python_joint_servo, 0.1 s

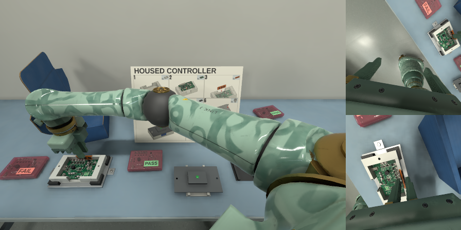R joints 89 -1 -81 52 111 -109 37, 589 3 58, 0 0 -100, 77 -64 0, 13. L joints 127 52 -101 110 147 -115 96, 456 242 242, 0 0 -100, 0 -100 0, 110. Torso joints 273. Base. Head -39 41. Camera 158 -52 496, 58 -47 -66, -63 -78 0
right.servo_j([1.550, -0.015, -1.422, 0.912, 1.936, -1.907, 0.654])
right.gripper.move(0.013)
left.servo_j([2.210, 0.904, -1.762, 1.928, 2.561, -2.006, 1.672])
left.gripper.move(0.110)
torso.move(0.273)
base.move(0.000, 0.000, 0.000)
head.move(-0.681, 0.724)

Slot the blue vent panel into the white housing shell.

right.servo_j([1.576, 0.087, -1.428, 1.030, 1.954, -1.905, 0.840])
right.gripper.move(0.009)
left.servo_j([2.210, 0.903, -1.762, 1.927, 2.561, -2.006, 1.673])
head.move(-0.680, 0.724)
